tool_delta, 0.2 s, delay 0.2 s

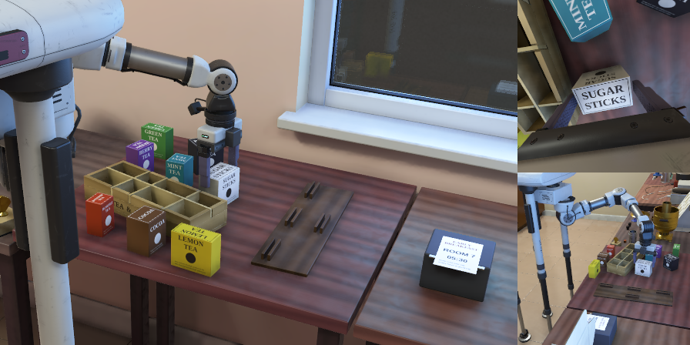R -54 680 1491, 1 100 -1, 52 0 86, 100. Base. Camera 750, 2 41 91, 100 -5 0

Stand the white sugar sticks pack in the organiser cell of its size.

R500500500500500500484 B500500500
